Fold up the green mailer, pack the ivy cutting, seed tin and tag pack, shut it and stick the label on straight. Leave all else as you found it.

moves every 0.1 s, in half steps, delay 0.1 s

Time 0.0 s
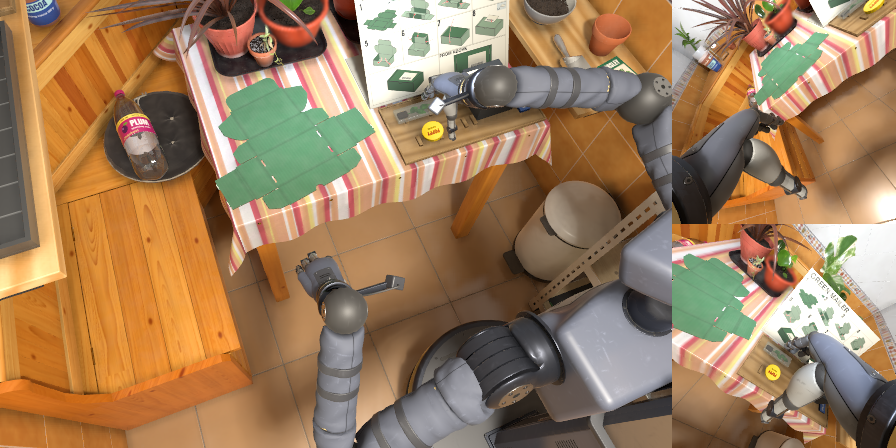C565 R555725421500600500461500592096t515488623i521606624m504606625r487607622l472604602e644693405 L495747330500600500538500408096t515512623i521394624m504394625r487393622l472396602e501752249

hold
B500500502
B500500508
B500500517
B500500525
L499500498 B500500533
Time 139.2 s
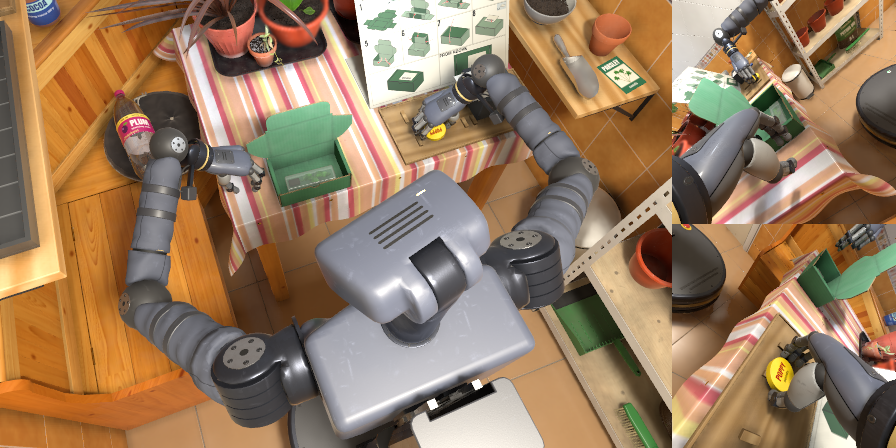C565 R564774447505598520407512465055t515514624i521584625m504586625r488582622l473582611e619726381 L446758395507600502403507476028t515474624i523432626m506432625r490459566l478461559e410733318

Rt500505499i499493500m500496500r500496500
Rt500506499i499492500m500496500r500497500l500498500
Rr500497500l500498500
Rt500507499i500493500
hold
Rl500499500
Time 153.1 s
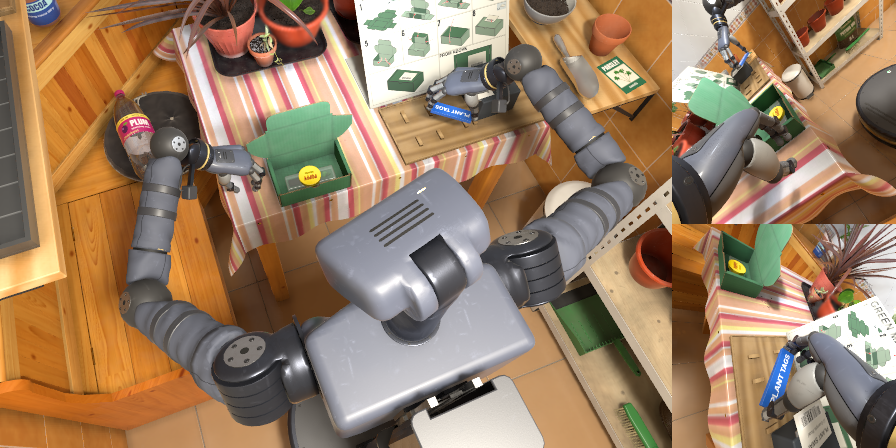C565 R566750442500600505405498531095t515490623i521600625m504601625r488593621l472593608e634717371 L446758396507600502403507476028t515474624i523432626m506432625r490459566l478461559e410733318

R408508455504462500500
R408508455503462501500
R408508453502464499500
R408508453504464499500e445520531
R407508456504464500500
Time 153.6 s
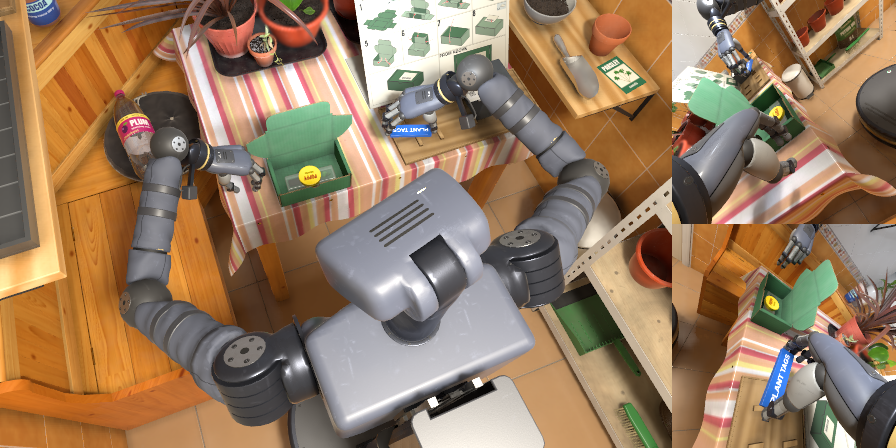C565 R540752430499600509400499496095t515490623i521600625m504601625r488592621l472593608e621725379 L446758396507600502403507476028t515474624i523432626m506432625r490459566l478461559e410733318

R407506458504466500500
R407506462503474501500
R404506466502484499500
R401506471
R400504473
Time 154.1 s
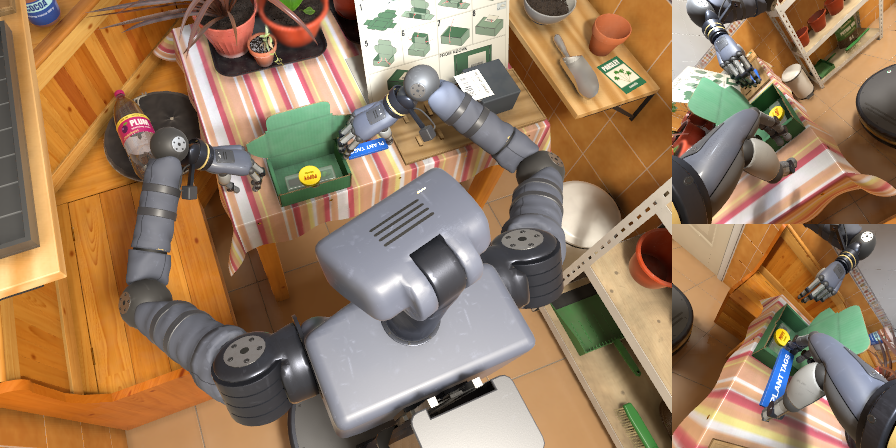C565 R514754419497599511405500469095t515490623i521600625m504601625r488592621l472593608e603730388 L446758396507600502403507476028t515474624i523432626m506432625r490459566l478461559e410733318

R404506476501500502500i501494501m499497500
R409506479
R420510481
R435510486
R460508491
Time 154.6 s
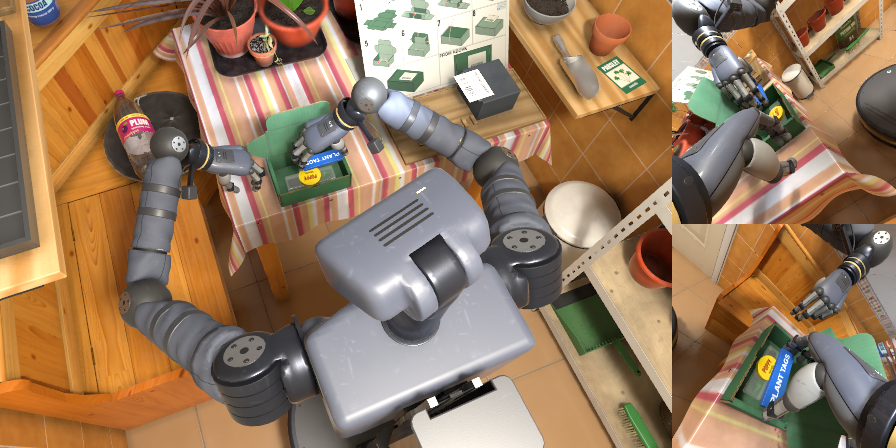C565 R488756413497599512405500468095t515490623i522600625m504601625r488593621l472593608e582733392 L446758396507600502403507476028t515474624i523432626m506432625r490459566l478461559e410733318

R484504497
hold
hold
hold
hold
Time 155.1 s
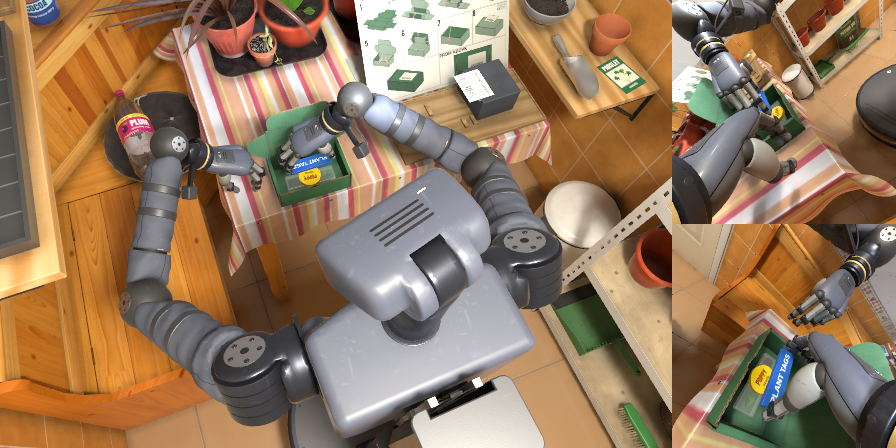C565 R483758412496599512405500468095t515490624i522600625m504601625r488592621l472593608e577733392 L446758396507600502403507476028t515474624i523432626m506432625r490459566l478461559e410733318

R499518503
R497538503
R496546501
R498544501
R500534500
